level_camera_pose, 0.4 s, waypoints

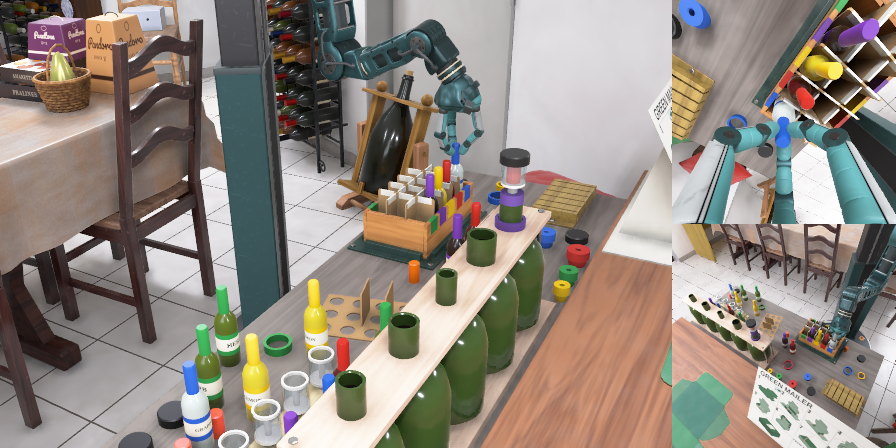R 238 579 1522, -1 100 0, -91 -1 41, 11, tips 0 -15 151, 11 6 151, -12 7 151. Base. Camera 751, -2 44 90, 100 4 0
R559645630499600500409499541011t500500500i500500500m500500500 B500500500

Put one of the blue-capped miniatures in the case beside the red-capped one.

R559651630500600500409500541013t500499500i501500500m499500500
